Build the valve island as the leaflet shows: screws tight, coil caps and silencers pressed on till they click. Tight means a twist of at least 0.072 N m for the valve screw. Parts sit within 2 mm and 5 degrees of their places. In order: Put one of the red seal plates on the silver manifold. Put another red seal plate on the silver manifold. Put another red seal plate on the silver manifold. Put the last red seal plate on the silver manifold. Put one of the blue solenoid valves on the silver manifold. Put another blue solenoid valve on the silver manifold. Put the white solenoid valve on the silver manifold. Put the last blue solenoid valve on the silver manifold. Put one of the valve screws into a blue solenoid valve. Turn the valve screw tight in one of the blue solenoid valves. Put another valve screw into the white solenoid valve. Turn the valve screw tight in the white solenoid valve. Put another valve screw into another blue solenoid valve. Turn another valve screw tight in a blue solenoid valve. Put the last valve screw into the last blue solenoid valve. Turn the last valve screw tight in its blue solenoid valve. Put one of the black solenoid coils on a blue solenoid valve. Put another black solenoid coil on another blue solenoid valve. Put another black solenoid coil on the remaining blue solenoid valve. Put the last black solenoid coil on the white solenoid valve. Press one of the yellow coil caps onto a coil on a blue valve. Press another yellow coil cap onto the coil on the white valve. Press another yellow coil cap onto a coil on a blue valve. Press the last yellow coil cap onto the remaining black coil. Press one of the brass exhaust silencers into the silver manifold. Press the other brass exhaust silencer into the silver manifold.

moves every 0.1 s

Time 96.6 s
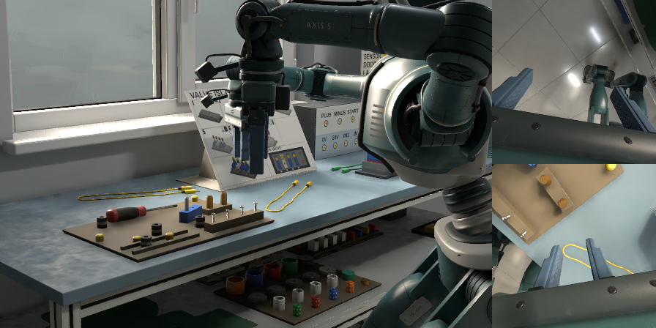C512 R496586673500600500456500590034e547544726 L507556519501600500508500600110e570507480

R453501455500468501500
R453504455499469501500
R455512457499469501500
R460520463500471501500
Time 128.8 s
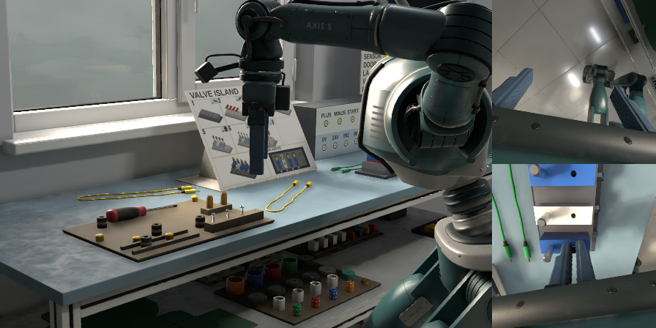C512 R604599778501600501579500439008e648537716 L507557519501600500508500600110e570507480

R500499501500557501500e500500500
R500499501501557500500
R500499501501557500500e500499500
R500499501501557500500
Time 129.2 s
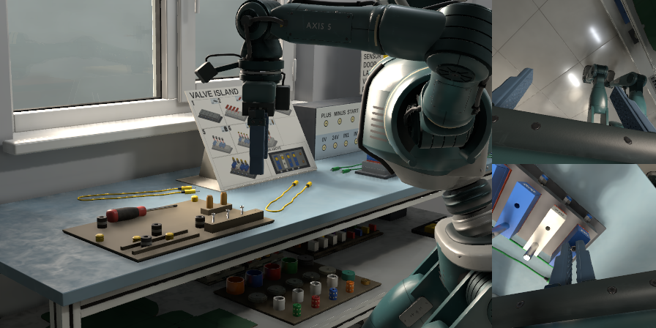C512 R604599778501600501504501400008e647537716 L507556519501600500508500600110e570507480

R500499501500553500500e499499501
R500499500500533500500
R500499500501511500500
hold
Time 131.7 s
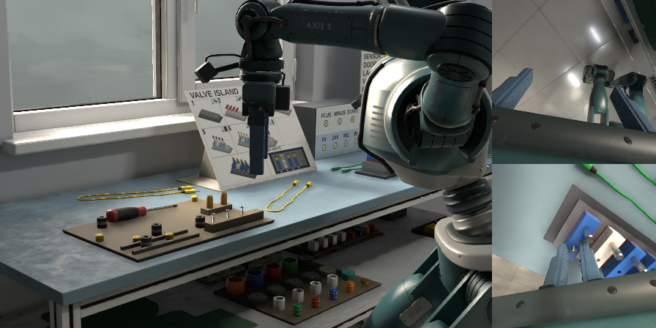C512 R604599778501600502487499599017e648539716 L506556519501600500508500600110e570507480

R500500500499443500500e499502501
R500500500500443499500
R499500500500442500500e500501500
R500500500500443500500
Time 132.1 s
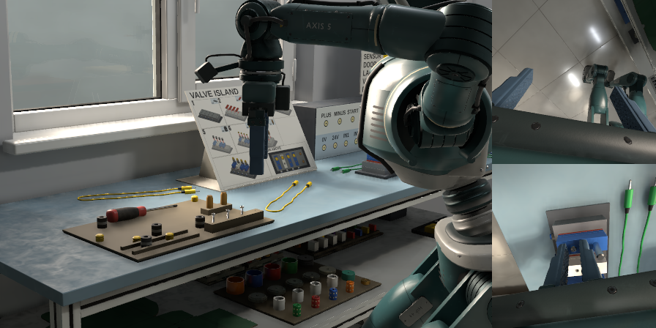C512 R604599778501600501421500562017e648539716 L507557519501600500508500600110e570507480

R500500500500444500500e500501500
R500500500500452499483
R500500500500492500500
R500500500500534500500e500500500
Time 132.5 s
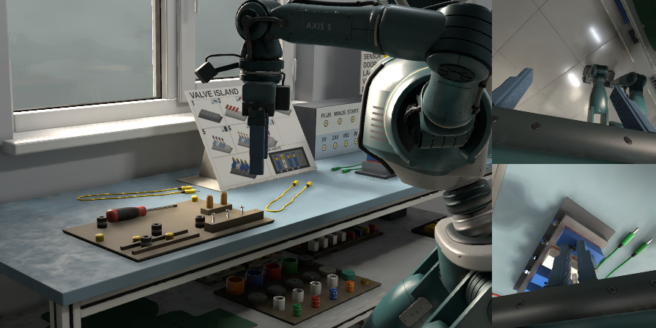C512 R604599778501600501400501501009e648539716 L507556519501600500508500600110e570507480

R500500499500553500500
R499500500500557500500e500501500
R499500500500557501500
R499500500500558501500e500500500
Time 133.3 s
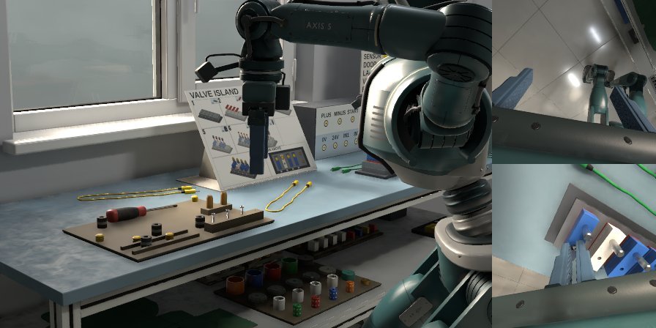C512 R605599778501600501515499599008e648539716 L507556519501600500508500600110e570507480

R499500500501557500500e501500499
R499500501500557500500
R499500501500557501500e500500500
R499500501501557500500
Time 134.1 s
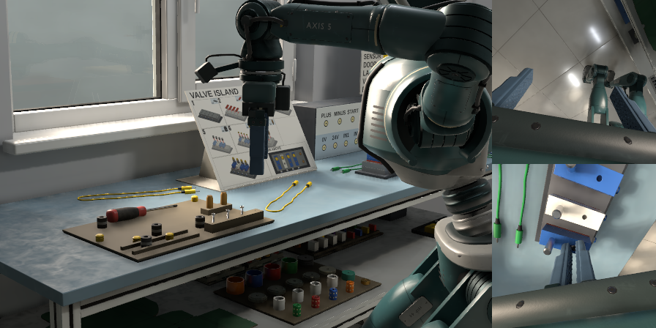C512 R604599777501600501594499467008e648538716 L507557519501600500508500600110e570507480

R500500501501556500500e500499500
R500500501501557500500
R500500501500557500500e499499501
R500500501500557500500
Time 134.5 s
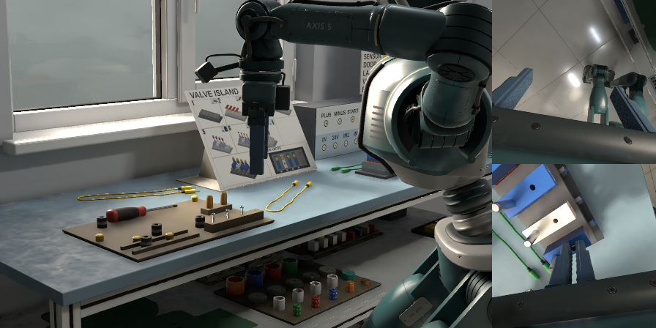C512 R604599778501600501536501407008e648537716 L507557519501600500508500600110e570507480

R500500501500557500500e499499501
R500500501500553500500
R500500500500533500500
hold
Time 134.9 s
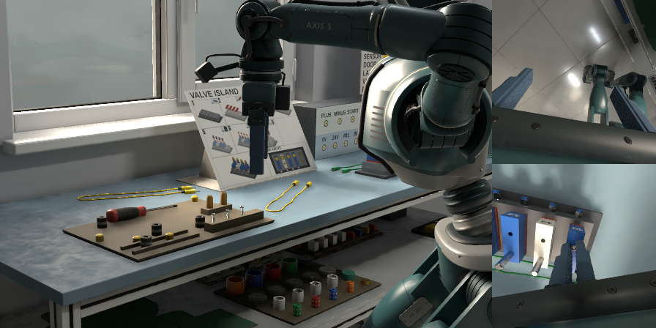C512 R604599778501600501466501406008e647536716 L507556519501600500508500600110e570507480

hold
R500500500501500500500
hold
R500500500500500500500
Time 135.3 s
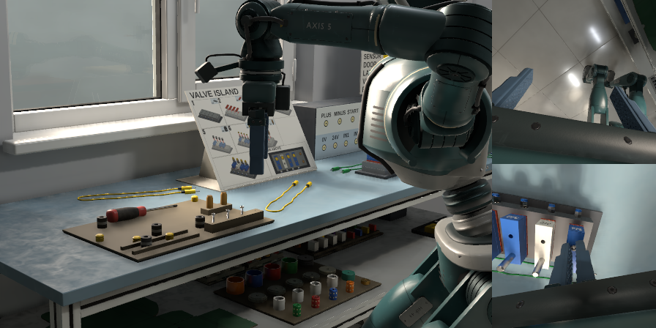C512 R604599778501600501465502406008e647536716 L507556519501600500508500600110e570507480

R500500500500496500510
R500500500500476500500e500505501
R500500500500454500500
R500500500500445500500
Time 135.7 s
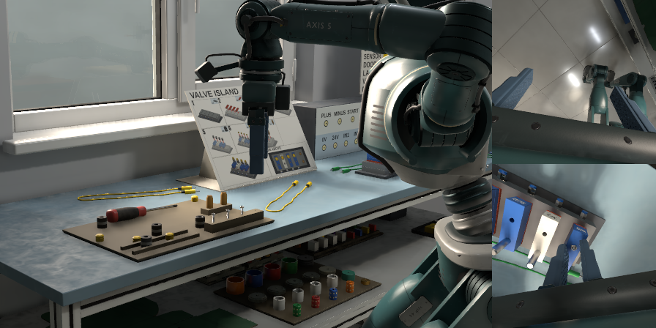C512 R604599778501600501501501400018e648537716 L507556519501600500508500600110e570506480

R500500500500444500500e500502500
R500500500500443500500
R500500500500443499500e501504499
R500500500500443499500
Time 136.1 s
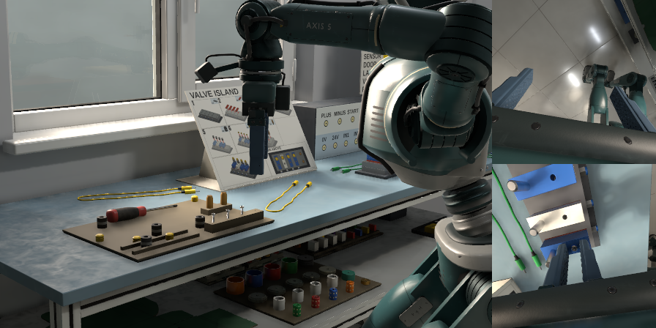C512 R604599778501600501577500436018e648537716 L507556519501600500508500600110e570507480

R500500500500443500500
R500500500500444500500e501503499
R500500500500443500500
R500500500500443500500e501502499
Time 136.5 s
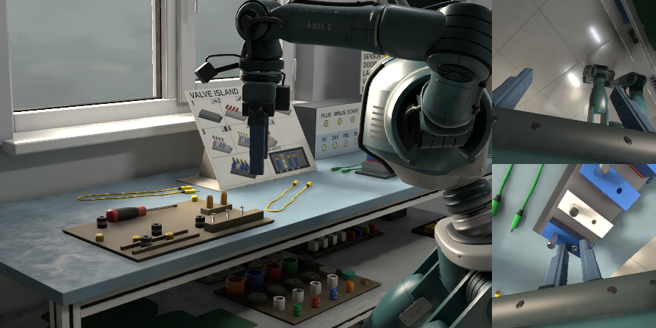C512 R604599778500600501598499518018e648538716 L507557519501600500508500600110e570507480

R500500500500444499500
R500501500500443499500e500502500
R500500500500442500500
R500500500500444500500e501502499
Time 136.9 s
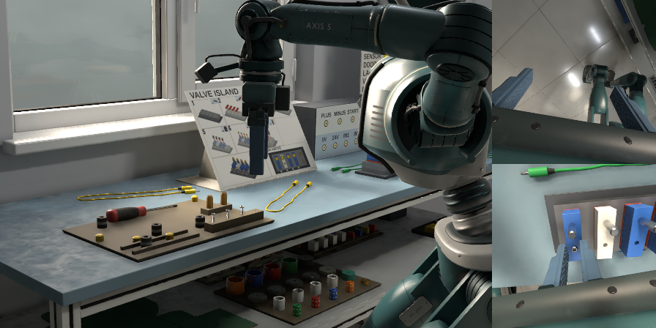C512 R604599778501600501549499587018e648539716 L507557519501600500508500600110e570507480

R500500500500444500500
R500500500499443500500e500503500
R500500500500443500500
R500500500500443500500
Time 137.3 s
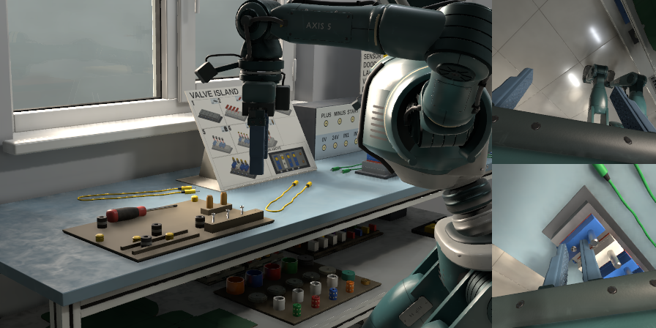C512 R604599778500600501465499594018e648539716 L507556519501600500508500600110e570507480

R500500500500443499500e500501500
R500500500500443500500
R500500500500443500500e501502499
R500500500500443500500
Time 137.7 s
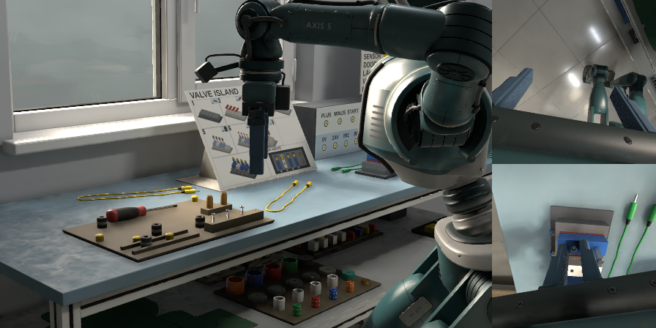C512 R604599778501600501410500544018e648540716 L507556519501600500508500600110e570507480

R500500500500451500482e500501500
R500500500500491499500
R500500500500534500500e500500500
R500500500500554500500
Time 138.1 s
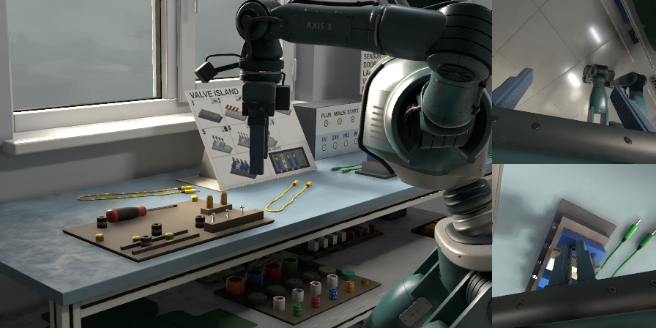C512 R604599778501600501402501519008e648539716 L507556519501600500508500600110e570507480

R500500500500557500500e500500500
R500500500500556500500
R499500500500557501500e500500500
R499500500500557501500
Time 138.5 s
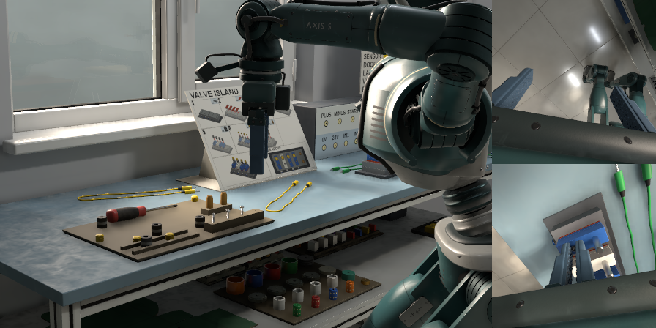C512 R604599778501600501452500588007e648539716 L507557519501600500508500600110e570507480

R499500500500557500500e500501500
R500500500500556500500
R500500500501556500500e501500499
R499500500501557500500
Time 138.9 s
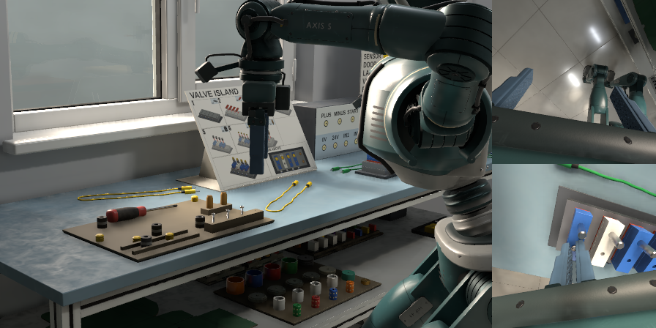C512 R604599778501600501537499593007e648539716 L507556519501600500508500600110e570507480

R499500500500557501500e500499500
R499500500500556501500
R500500500500557500500e500500500
R500500500500556500500
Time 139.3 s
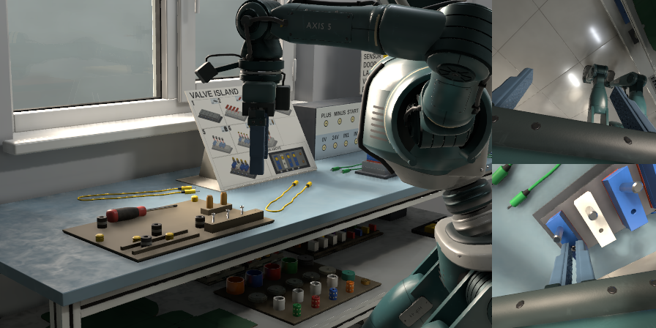C512 R604599778501600501595499532007e648538716 L507556519501600500508500600110e570507480

R500500500500556500500e500500500
R500499500500557500500
R499499500500557500500e500501500
R500499500500556500500
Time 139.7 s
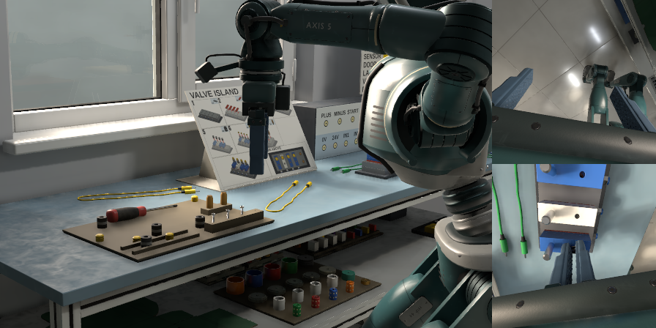C512 R604599778501600501590500457007e648538716 L507556519501600500508500600110e570507480

R500499500500556500500
R500499500501557500500e500498500
R500499500501558500500
R500499500500557501500e500499500
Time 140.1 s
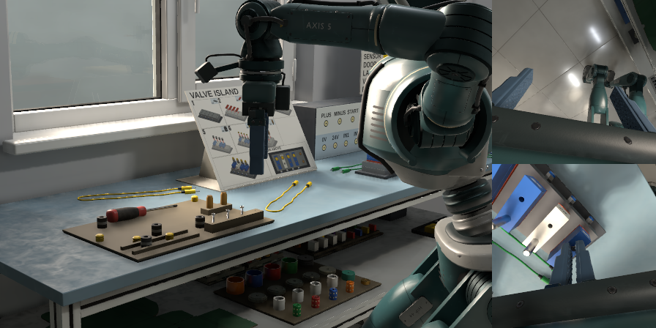C512 R604599778501600501515501401007e648537716 L507556519501600500508500600110e570507480

R500499500500553501500
R500499500500532500500
R500499500500511500500
R500499500500502500500
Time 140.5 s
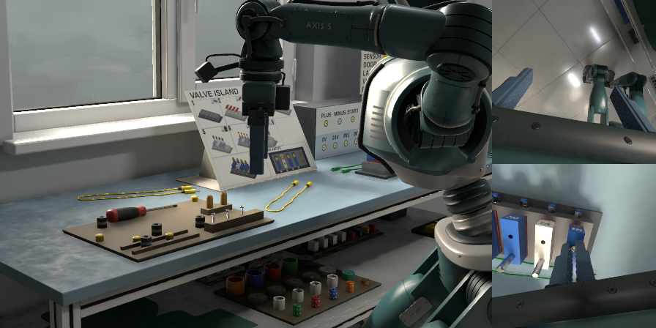C512 R604599778501600501465501406007e648536716 L507556519501600500508500600110e570507480

hold
R500499500500496500510
R500499500500475500500e501504499
R500500500500454500500
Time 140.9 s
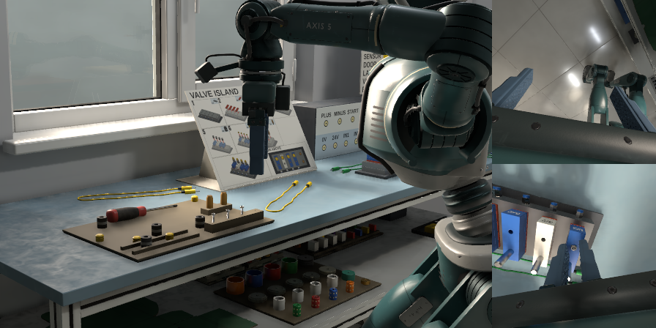C512 R604599778501600501480501402017e648536716 L507557519501600500508500600110e570507480

R500501500500445500500e501503499
R500500500500443499500
R500500500500443499500e499503502
R500500500500444500500
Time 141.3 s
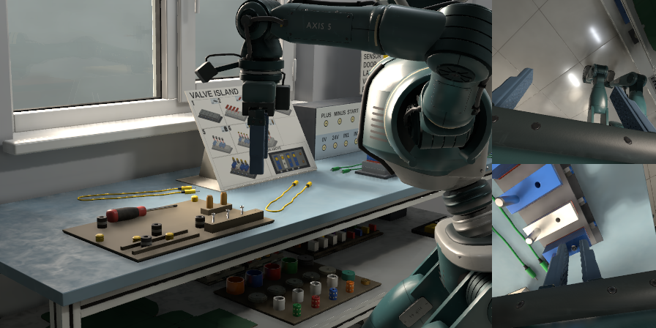C512 R604599778501600501561500421017e648537716 L506556519501600500508500600110e570507480

R500501500500443500500e501503499
R500500500500443500500
R500499500500443500500e500501500
R500500500500443500500
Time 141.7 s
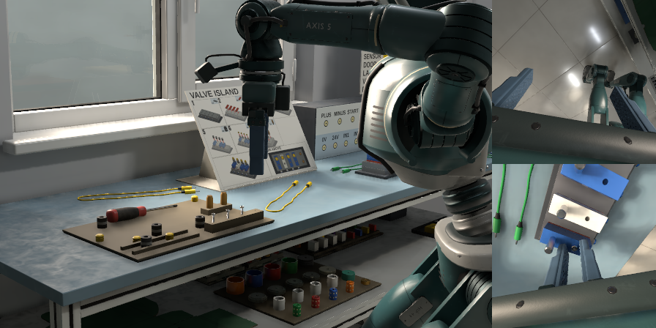C512 R604599778501600501600499496017e648538716 L507557519501600500508500600110e570507480

R500501500500443500500e501503499
R500500500500443500500
R500500500500444500500e500501500
R500500500500443500500
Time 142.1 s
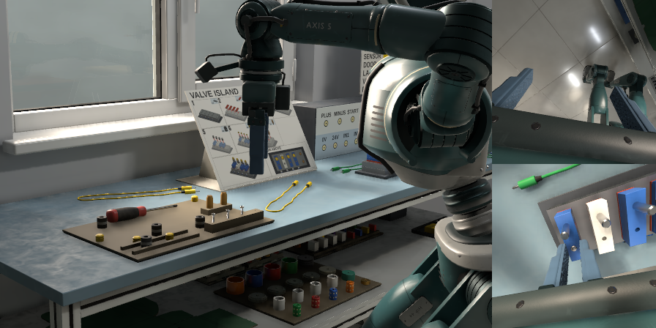C512 R604599778501600501567499574017e648538716 L507557519501600500508500600110e570507480

R500500500500443500500e501503499
R500500500500443500500
R500500500500443500500e500502500
R500500500500443500500
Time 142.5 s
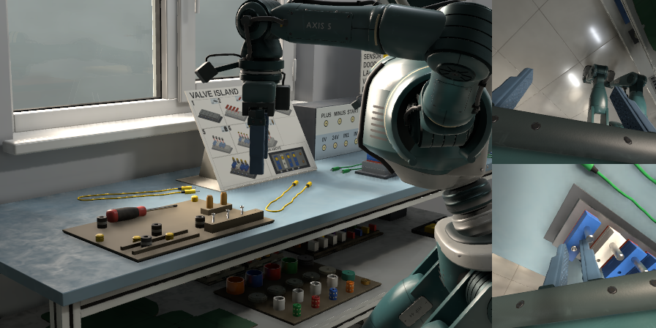C512 R604599778501600501497499600017e648539716 L507556519501600500508500600110e570507480

R500500500500444500500e500500500
R500500500500444500500
R500500500500443500500e501502499
R500500500500443500500
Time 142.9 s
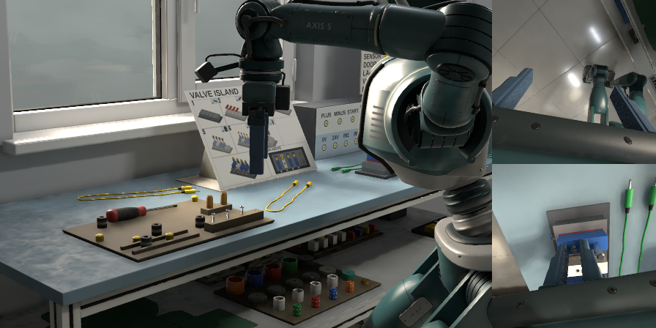C512 R604599778501600501415500553017e648539716 L506556519501600500508500600110e570507480

R500501500500443500500e500502500
R500500500500451499483
R500499500500492500500
R499500500500535500500e500501500
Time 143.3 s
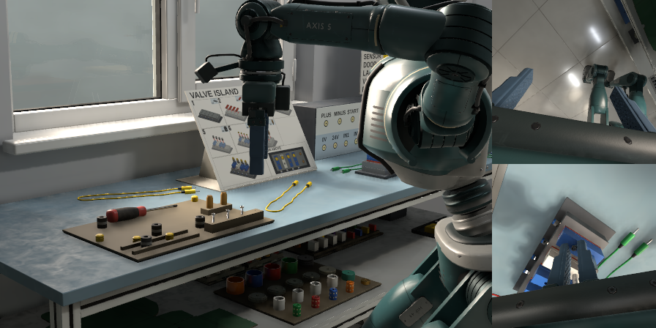C512 R604599778501600501400501501008e648539716 L507556519501600500508500600110e570507480

R499500500500553500500
R499500500500556500500e500500500
R499500500500557500500
R499500500500558500500e500501500
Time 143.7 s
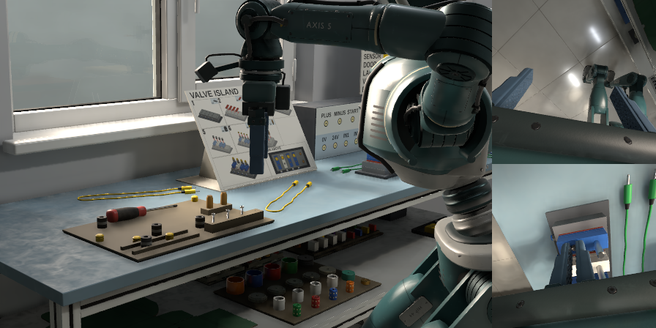C512 R604599778501600501434500575007e648539716 L507556519501600500508500600110e570507480

R499500500500558501500
R499500500501556501500e501500499
R499500500501557500500
R499500500500557500500e500501500
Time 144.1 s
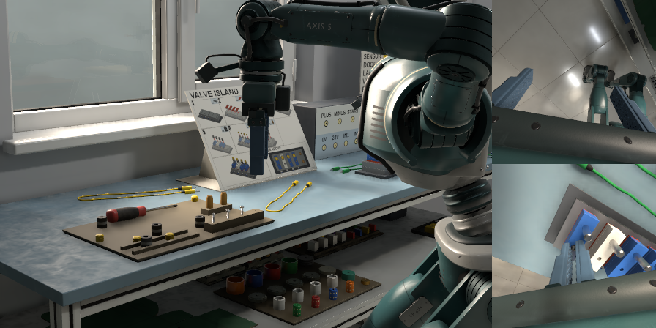C512 R604599778501600501516499599007e648539716 L507557519501600500508500600110e570507480

R499500500500557501500
R499500500500557501500
R499500500500557500500e500500500
R499500500500556500500
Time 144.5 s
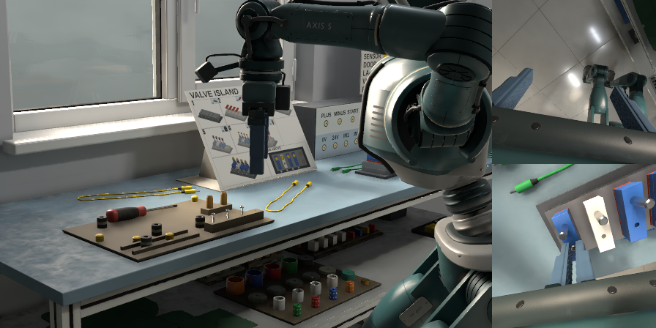C512 R604599778501600501586499552007e648539716 L507556519501600500508500600110e570507480

R499500500500557500500
R499500501501557500500e500500500
R499500501501556500500
R500500501500557500500e499499501
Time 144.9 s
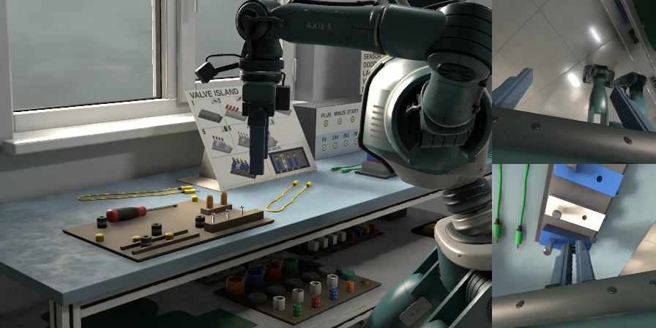C512 R604599778501600501595499468007e648538716 L507557519501600500508500600110e570507480

R500500501500557501500
R500500501501557500500e500499500
R500500501501556500500
R500500500500556500500e500500500
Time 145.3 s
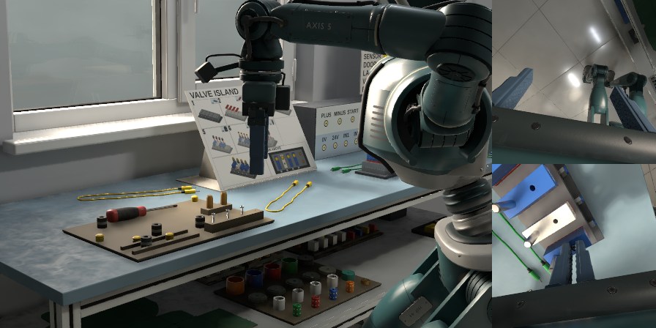C512 R604599778501600501536501407007e648537716 L507556519501600500508500600110e570507480

R500500500500557501500
R500500500500553501500
R500500500500532500500e500500500
hold
